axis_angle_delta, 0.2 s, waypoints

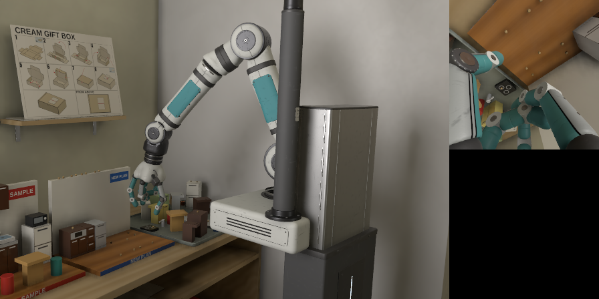R 506 168 133, 22 5 -97, 97 11 22, 55, tips 0 -57 147, -13 4 121, 15 21 148, -14 20 147, 20 7 93. Base. Camera -687 1110 534, 66 -74 -14, -74 -67 3

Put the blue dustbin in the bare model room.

position: -1.8 -6.2 -0.3; rotation: -0.26 0.94 -0.22 3.6; thumb: 0.0 0.0 0.0; index: -0.2 0.1 -0.3; middle: 0.0 0.0 -0.1; ring: 0.0 0.1 0.1; little: 0.0 0.0 0.1
base: 0.0 0.0 0.0
